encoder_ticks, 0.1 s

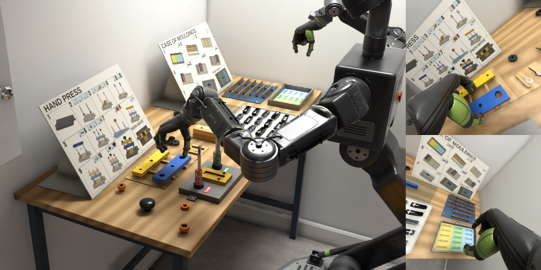R joints 117 98 -84 129 80 -94 48, 343 -420 231, 0 1 -100, 94 -34 -1, 27, tips 15 18 125, 15 75 126, 7 44 74, -10 40 66, -21 39 60. L joints 56 62 -51 109 54 -74 41, 519 312 78, -1 1 -100, -100 -2 1, 58, tips 15 -11 124, 24 -84 125, 7 -83 125, -10 -40 66, -22 -39 60. Torso joints 339. Base. Camera -184 1580 828, 39 -81 -43, -90 -44 2
3379,3157,1089,3518,2953,984,2598,27,15,18,125,15,75,126,7,44,74,-10,40,66,-21,39,60,2685,2757,1465,3283,2661,1205,2519,58,15,-11,124,24,-84,125,7,-83,125,-10,-40,66,-22,-39,60,339,0,0,2048

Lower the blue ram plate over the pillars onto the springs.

3379,3158,1089,3518,2953,985,2598,27,16,18,125,15,76,126,6,44,74,-10,40,65,-21,39,59,2654,2759,1456,3281,2633,1240,2531,57,15,-11,124,24,-84,125,7,-83,125,-10,-40,66,-22,-39,60,339,0,0,2048
